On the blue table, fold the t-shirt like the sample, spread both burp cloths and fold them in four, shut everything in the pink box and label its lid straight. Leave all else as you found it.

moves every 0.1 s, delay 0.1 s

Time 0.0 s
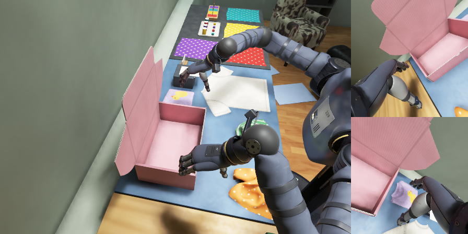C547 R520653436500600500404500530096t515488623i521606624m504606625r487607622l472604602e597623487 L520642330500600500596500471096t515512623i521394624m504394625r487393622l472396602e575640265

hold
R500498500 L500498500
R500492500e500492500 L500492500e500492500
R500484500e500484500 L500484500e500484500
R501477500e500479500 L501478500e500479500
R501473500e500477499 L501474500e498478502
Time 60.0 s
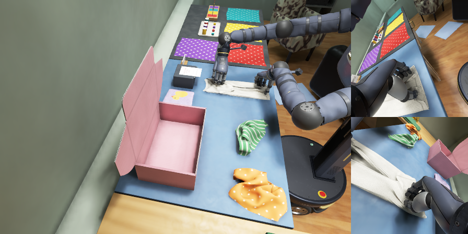C547 R563691495500600500481500402008t515536624i522559625m504559626r488559622l472561609e640635532 L619692480500600500498500400050t515486624i521421625m504421625r488420621l472418609e610637377

R500490504500501500500m500500499
R500486501500502500500 Lm500499500
R500486500500503500500i500499500
R500486499500504500500
R500486499500505500500
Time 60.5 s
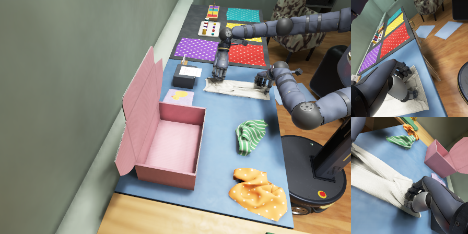C547 R562685497501600500477500403008t515535625i521559625m504558625r488559622l472561609e641634535 L619692480500600500498500400050t515486624i521421625m504420625r488420621l472418609e610637377

R500486499500506500500
R500487499500506500500
R500487499500505500500
R500487498499505500500
R500488498499505500500
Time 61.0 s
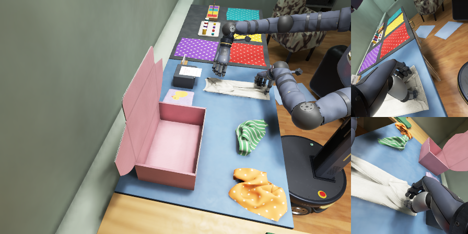C547 R562678496500600500467500405008t515535625i521558625m504559625r488559622l472561609e642632539 L619692480500600500498500400050t515486624i521421625m504420625r488420621l472418609e610637377

R500492499500503500500
Li500501500
Lt500501500
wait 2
L503500500
L506500499
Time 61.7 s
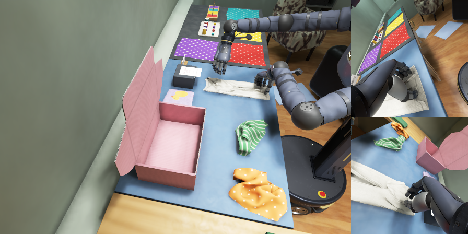C547 R562675496500600500464500407008t515535625i521558625m504559625r488559622l472561609e643631541 L619692480500600500498500400050t515486624i521421625m504420625r488420621l472418609e610637377

L508501498
L509501498
L509500499i500499500
L508500499t501500500
L508501498m500501500
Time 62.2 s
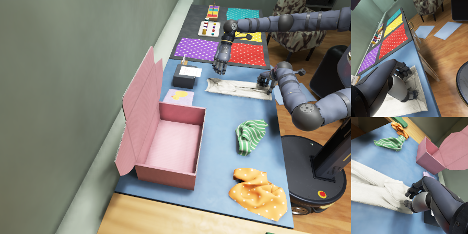C547 R562675496501600500464500407008t515535625i521558625m504559625r488559622l472561609e643631541 L622692480500600500498500400050t515486624i521421625m504420625r488420621l472418609e611638377

L508501498t501499500
hold
hold
hold
hold
R503499507500505500500t500494500i500506500m500506500r500506500l500506500e506498512 L499483498500501500500t500495500i500505500m500505500r500505500l500506500
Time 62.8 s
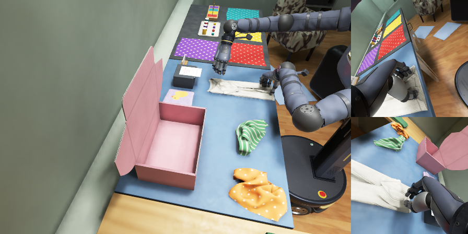C547 R562675496501600500464500407008t515535625i521558625m504559625r488559622l472561609e643631541 L625692479500600500498500400050t515486624i521421625m504421625r488420621l472418609e611638376

R506497514500510500500t500487500i500513500m500513500r500509499l499512500 L497467495
R506496516500512501500r500509499l500512500 L496465493501500500500t500495500i500505500m500505500r500505500l500506500
R505496512500512500500r500508500 L494473491500498500500t500496500i500505500m500504500r500504500l500503500
R503497509499511499500 L488480487500493499500t500493499m500502500r500506500l500505500
R501498508499509499500 L482485483501489498500t501478495i500511498m500506499r500502500l500501500
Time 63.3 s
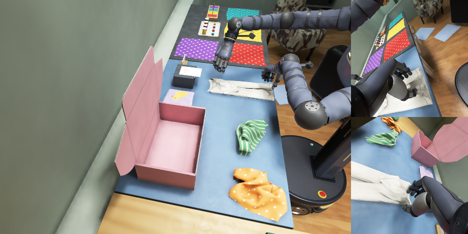C547 R565674501500600500449500414032t515523625i521571625m504571625r488569621l472573609e648631550 L624679476500600500499500400038t515480624i521427625m504427625r488426621l472425609e610631373

R501498508499509499500 L477488479501487498500t500496500i500503500m500501500
R500497508499509499500 L473488477500486498500t500506501i500498500
R500497508499509498500 L469489475500486498500
R500497507498509498500 L465491475500487498500e509489475
R499498506499509499500 L462492475500487498500e508488479
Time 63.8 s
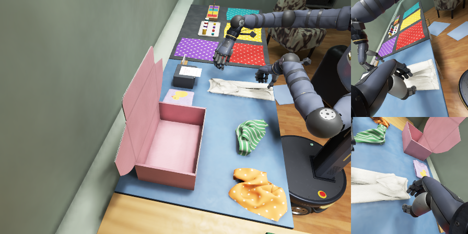C547 R565673506502600498435500424034t515523625i521571625m504571625r488572622l472574609e651631554 L610672465503600502522501403031t515476624i521430625m504429625r488428621l472426609e613627360

R498499506499509499500 L461493477500487499500
R498498505499509499500 L462494481500487499500
R498498504499509499500 L463495485501486498500
R498499503498509499500 L465497491501486498500
R497500503498509499500 L467498497500487499500
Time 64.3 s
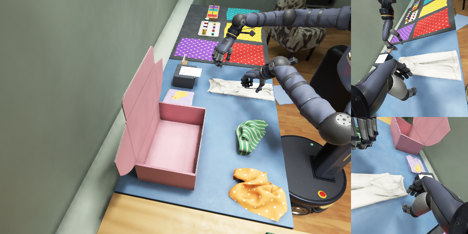C547 R564672508504600495423500436034t515523625i521571625m504571625r488572622l472574609e653630556 L590668454506600504546501411033t515477624i521429625m504429625r488428621l472426609e617623352

R497500501498509499500 L469500505500488499500
R497501500498510499500 L470502511501489499500
R496502499498510499500 L471504516502489498500
R495503498498510499500 L470505520502489499500e488500526
R495504495498511499500 L469507523502489499500e488501529
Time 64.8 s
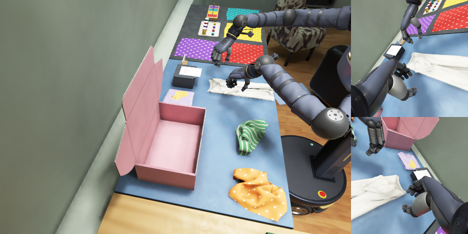C547 R562672509505599490413499452034t515523625i521571625m504571625r488572622l472574609e654631557 L573669457509599508565500424033t515478624i521429625m504429625r488428621l472426609e613624359

R495505495498511499500 L470508525502490499500
R494505494498510499500 L472510526501490499500
R493506493498510499500 L474511525501489499500
R493508493498510499500e495500494 L477513523502490499500
R492511494498509499500 L480516521502491499500
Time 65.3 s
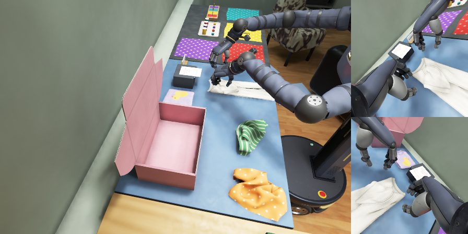C547 R559675506504599485405500470034t515523625i521571625m504571625r488572622l472574609e652632554 L557674470510599512579499438033t515478624i521429625m504429625r488428621l472426609e607626377

R488518492499505500500 L484522519
R486526491 L488526516500498501500
R491519494 L493519509
hold
hold
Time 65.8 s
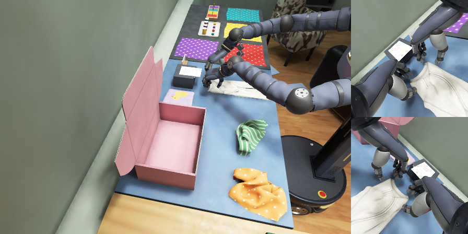C547 R553684502504598483403500478034t515523625i521571625m504571625r488572622l472574609e648635548 L549685479510598514584499445033t515478624i521429625m504429625r488428621l472426609e607631390

hold
R500500501
hold
L499500500
hold
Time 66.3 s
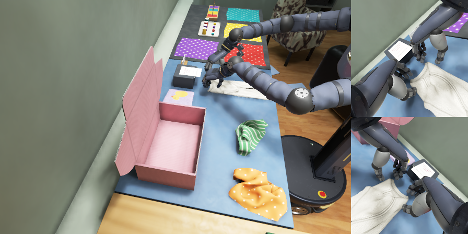C547 R553684502504598483402500478034t515523625i521571625m504571625r488572622l472574609e649635548 L549684479510599514584500445033t515478624i521429625m504429625r488428621l472426609e607631390

hold
L500500500
hold
hold
R500507498 L501507501
R501514497 L502514501
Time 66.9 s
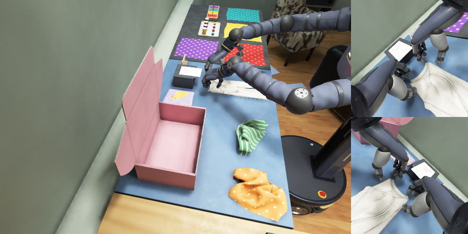C547 R553684502504598483402500478034t515523625i521571625m504571625r488572622l472574609e649635548 L549685479509599514584500445033t515478624i521429625m504429625r488428621l472426609e607631390

R502518497 L502518501
R501516497500501500500 L501516500
R501509498 L501509500
hold
hold
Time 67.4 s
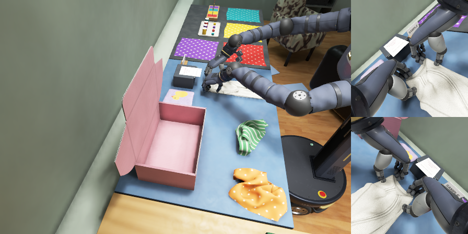C547 R554692501504598483402500479034t515523625i521571625m504571625r488572622l472574609e649639546 L549692480510598514584500445033t515478624i521429625m504429625r488428621l472426609e608635391

L500500500
hold
R500501500 L500501500
R500502499 L501502500
R500502499 L501502501
L500503501t499500500
R500502500 L500503500
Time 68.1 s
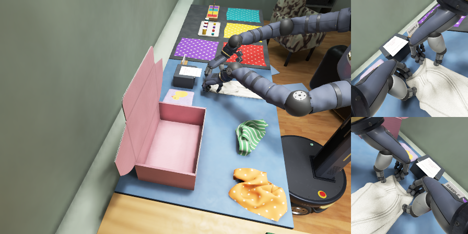C547 R554692500504598483402500479034t515523625i521571625m504571625r488572622l472574609e649639546 L550692480510599514584500445033t515478624i521429625m504429625r488428621l472426609e608636392

R500503500 L500503500
R500503500 L500503500
R500503500 L500504500
Lt499500501m500499501
R500503499
Rm500500501
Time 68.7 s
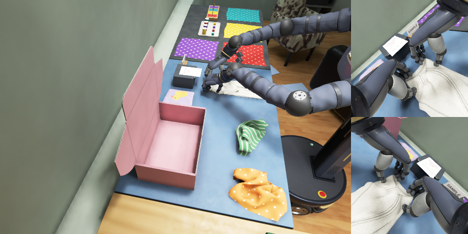C547 R554693500503599483402500479033t515523624i521571625m504571625r488572622l472574609e649639546 L550693480509599514584500445034t515478624i521429625m504429625r488428621l472426609e608636392

R500503500
Rt500499500 Lm500498501
hold
Rt500504500i500496500m500496500r500496500l500496500 Lt500494499i500503500m500504500r500504500l500505500
R501503500t500505500i500495500m500495500r500495500l500495500 L501504500t500493499i500504500m500505500r500505500
R502504501t500505500i500495500m500495500r500495500l500495500 L502504499m500505500r500505500l500505500
R502504501t500505500i500495500m500495500r500495500l500495500 L502504499t500495500i500504500m500505500r500505500l501505500
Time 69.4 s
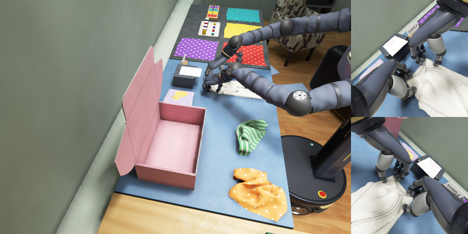C547 R554693500503599483402499479028t515525624i521568625m504568625r488568622l472571609e649640546 L550693480509599514584500445027t515474624i521432625m504432625r488432621l472430609e608636392

R502504501t500505500i500495500m500496500r500495500l500495500 L502504499t500496500i500504500m500505500r500505500l501505500
R502504501t500505500i500495500m500496500r500495500l500495500 L502505498t500496500i500504500m500505500r500505500l500505500
R503504501t500505500i500494500m500496501r500495500l500495500 Lt500496500i500504500m500505500r500505500l500505500
Rt500506500i500494500m500496501r500495500l500495500 L502505498t500495500i500504500m500505500r500505500l500505500
R502505501t500506500i500494500m500495500r500495500l500494500 L502505498t500495500i500504500m500505500r500505500l500505500
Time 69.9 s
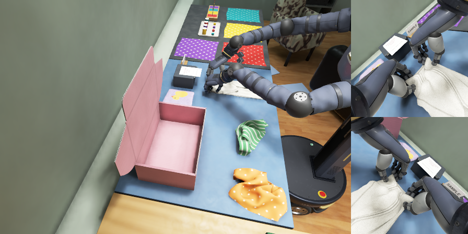C547 R555693500503599483402499479016t515530625i521560626m504562625r488561622l472563609e650640547 L551693479509599515584500445016t515469625i521437625m504439625r488439622l472438609e608636391

R503505501t500506500i500494500m500494500r500495500l500494500 L502505498t500495500i500504500m500505500r500505500l500505500
R503505501t500507499i500493499r500495500l501494500 L502505498500500499500t499494500i500504501m500505500r500505500l500505500
R503505502t499507499i500492499m500494500r500495500l501494500 L502506498t499494499i500504500m500506499r500505500l500505500
R503505502t499507499i500493498m500494499r500495500l500494500 L502506498t499493499i500506499m500501499r500505500l500505500
Rt499507499i500493498m500499499r500494500l500495500 Lt499493499i500507499r500505500l500505500
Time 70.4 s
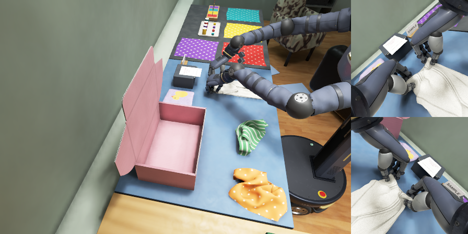C547 R556693500503598483402499479003t516536625i521553626m504555626r488553622l473554610e651640548 L552693479509598515583501445006t516464625i521443626m504444626r488447622l472446609e609636389

Rt501517494i499489496m500495498 Lt499498500r500505500
Rt503531486i497482492m501491496 Lt499499499i500506499r500503500
Rt505541477i496475488m501487494 Li500507498m500501500
Ri495476488 Lt500488497i499506498m500502499r500498500l500499500
Ri494477489 Lt502473490i498512495m500506497
